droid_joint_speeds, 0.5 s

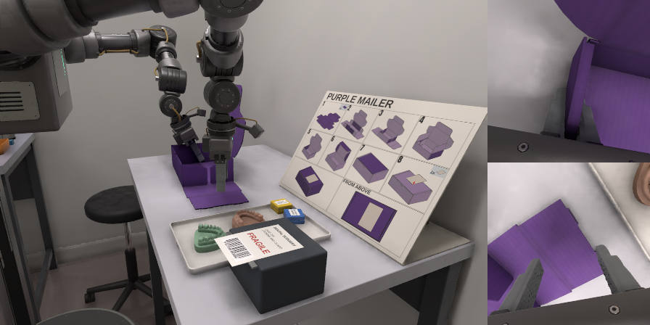R joints 106 29 -125 116 -56 1 18, 465 -208 61, 2 7 -100, -42 -90 -7, 66. L joints 96 17 -124 118 -59 -35 2, 507 141 22, 44 -4 -90, -8 -100 1, 9. Torso joints 702. Base. Camera 221 -893 330, 39 87 -29, 92 -40 0

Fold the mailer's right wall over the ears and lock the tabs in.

[-0.17, 0.00, 0.05, -0.11, 0.00, -0.05, -0.70, 0.40, 0.00, 0.00, 0.00, 0.00, 0.00, 0.00, 0.00, 0.93, -0.001, 0.000, 0.000, 0.000]
